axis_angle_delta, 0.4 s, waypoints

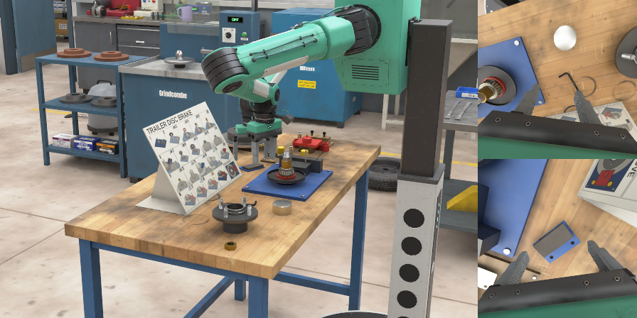R 523 -112 44, 0 1 -100, 82 57 1, 104. L 343 211 155, 0 0 -100, 43 90 0, 61. Base. Camera -408 2125 806, 38 -87 -30, -92 -40 0

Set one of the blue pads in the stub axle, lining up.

right position: -0.1 0.1 -0.5; rotation: 0.01 -0.02 1.00 24.8
left position: 0.2 10.8 -0.4; rotation: 0.06 0.00 1.00 7.5
base: 0.0 0.0 0.0
